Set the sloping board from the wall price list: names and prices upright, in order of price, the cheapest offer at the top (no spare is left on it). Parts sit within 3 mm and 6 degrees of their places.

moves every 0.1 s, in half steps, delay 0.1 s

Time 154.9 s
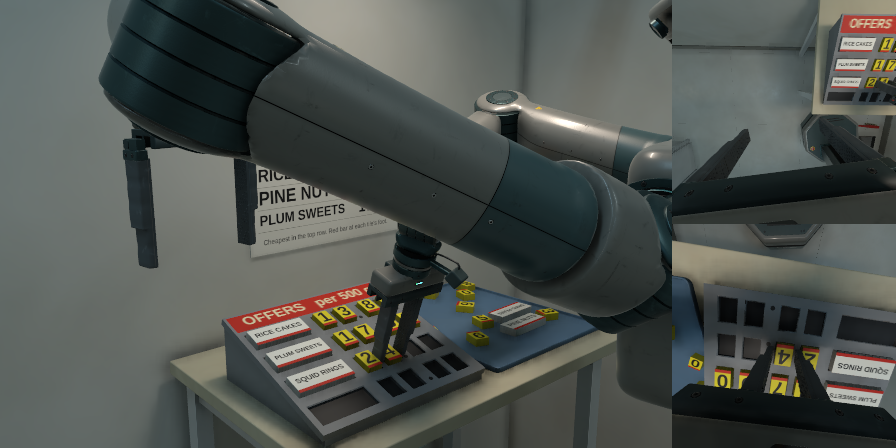C511 R520611515481595524421500438036e579513561 L459544436500600500568500574128e480492355

R504488498
R508472495500500500500
R520454500498508500500
R535440513494520502500
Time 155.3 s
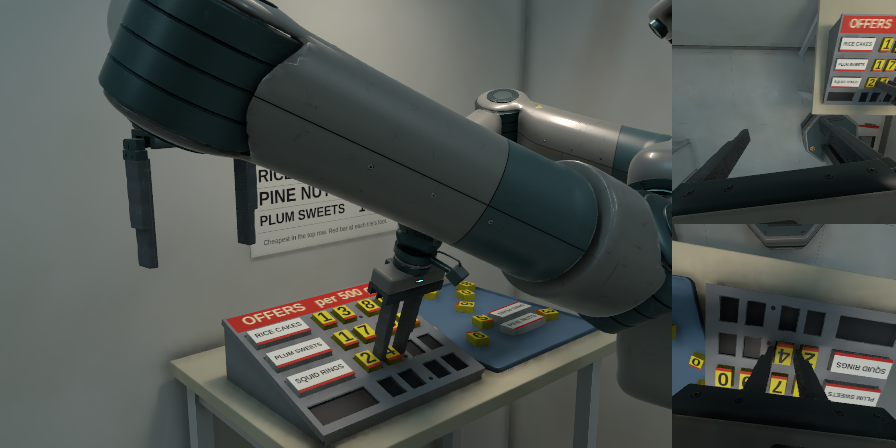C511 R520609514481595524422500438036e579512561 L459544436500600500568500574128e480492355

R557440539488536505500
R576450572483552507500e602476568
R590468597481564508500e625490582
R594484613479570508500e637502583
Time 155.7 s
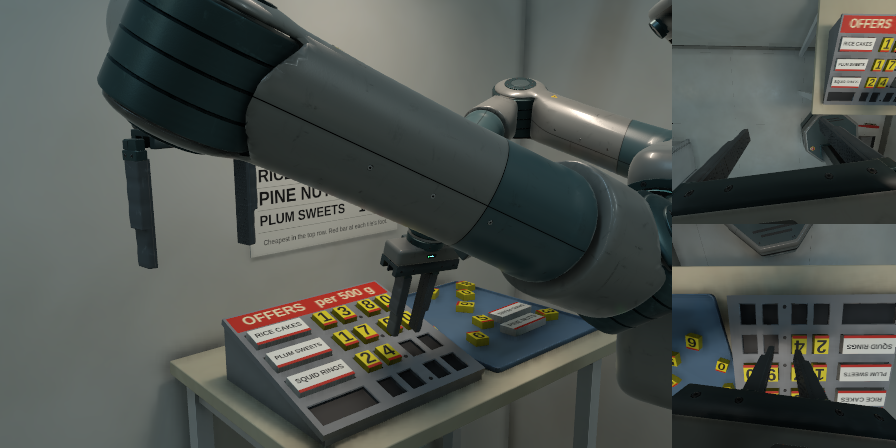C511 R529600521483596522411495455036e588507567 L459544436500600500568500573128e480492355

R596496618478572506500
R594502621480572506500
R594504621480574504500
R594506621482574502500
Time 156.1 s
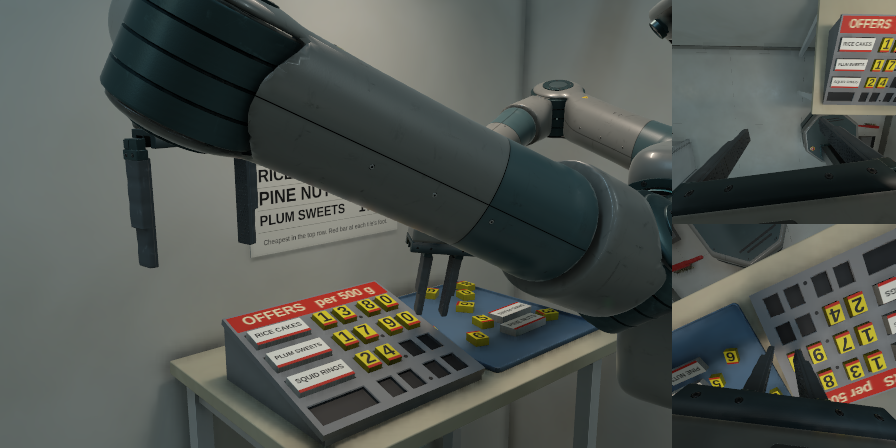C511 R543600539487598517401488492036e611508580 L459544436500600500568500574128e480492355

R595506623482574502500e646528542
R595508623484574501500e643526532
R595510623484574501500e638524522
R595514623486574499500
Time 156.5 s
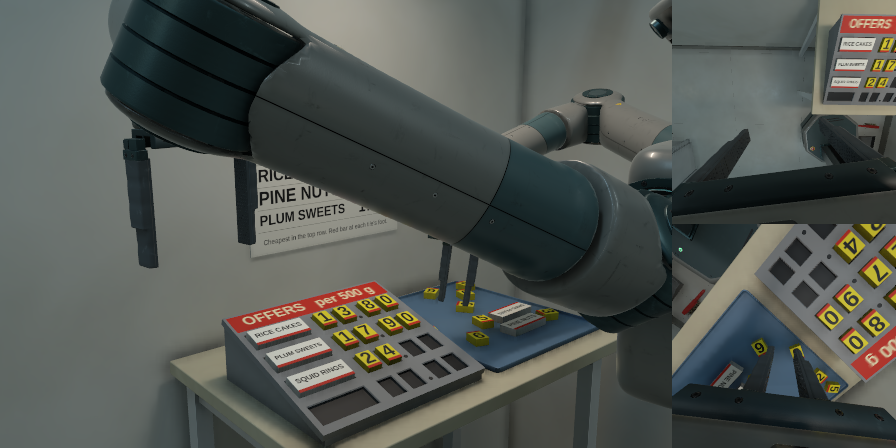C511 R559601561492599511408488538036e640513588 L459544436500600500568500574128e480492355

R590522619486574497500
R586536613486576497500
R572552592488576495500
R556564568490576495500
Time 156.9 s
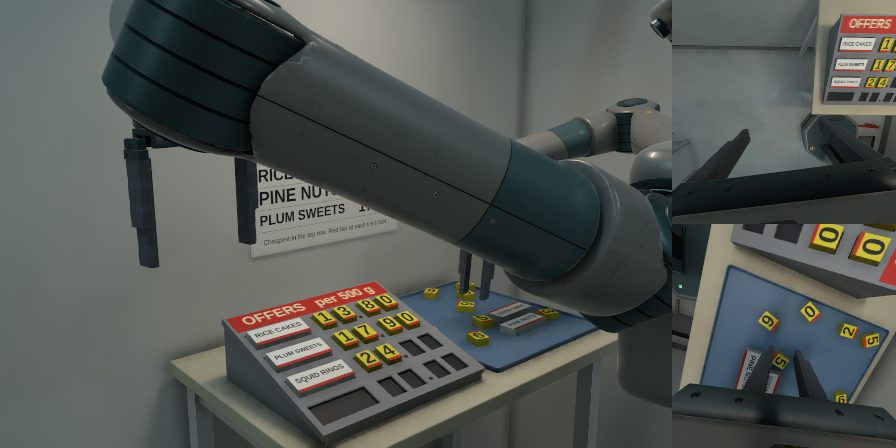C511 R572606578496600505431494572036e657519589 L459544436500600500568500574128e480492355

R535564539492568495500e508528503
R520554518494558495500
R508536505496542496500
hold
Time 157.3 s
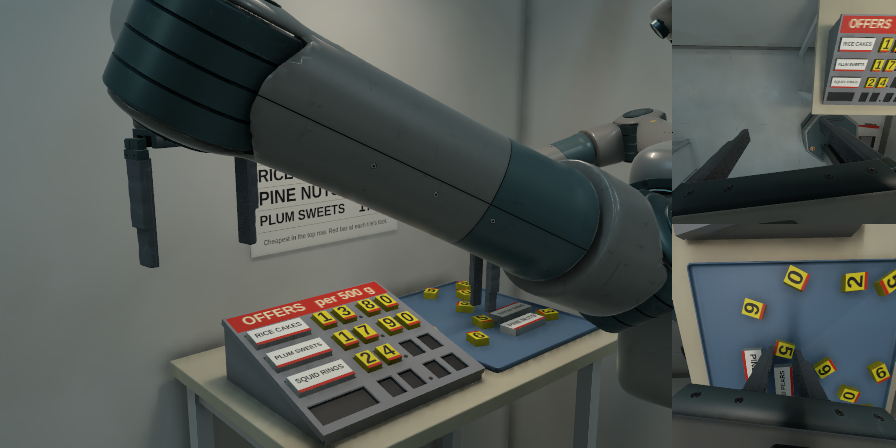C511 R577615583500600501458499591036e658523590 L459544436500600500568500574128e480492355

hold
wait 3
R502500498500500500514
hold
hold
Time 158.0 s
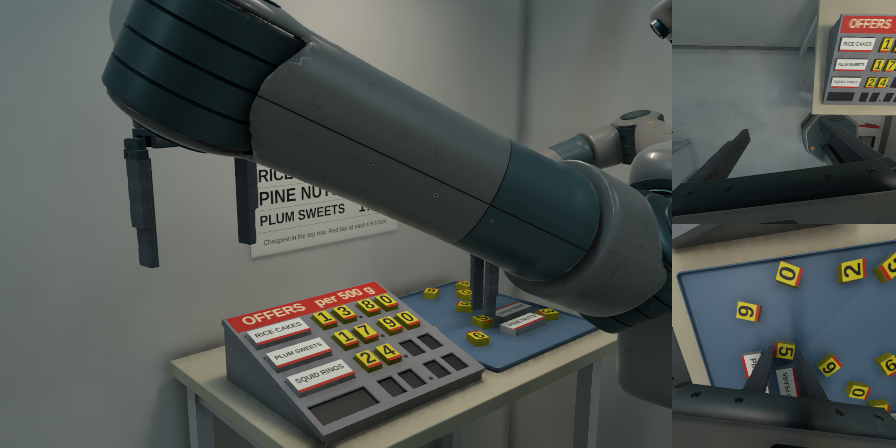C511 R577616583500600500462500593036e658524590 L459544436500600500568500574128e480492355

R502498500
hold
hold
R500500500
R500512498
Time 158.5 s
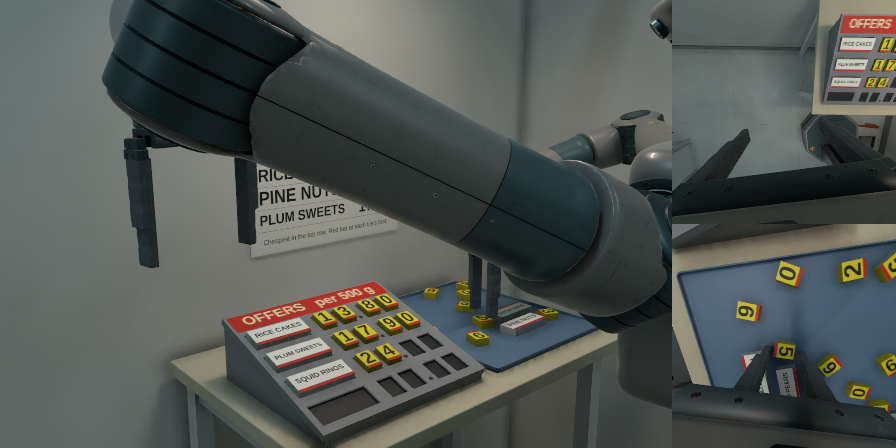C511 R577616583500600500462500593050e658524590 L459544436500600500568500574128e480492355

R500524498500502500500
R502530498
R502528500
R502518500
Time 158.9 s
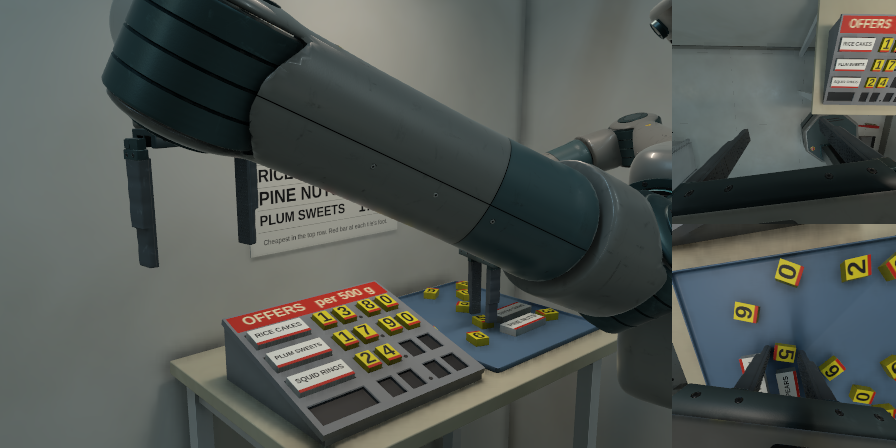C511 R577620583501600500463500593050e657526590 L459544436500600500568500574128e480492355

hold
hold
hold
R502500498500500502484
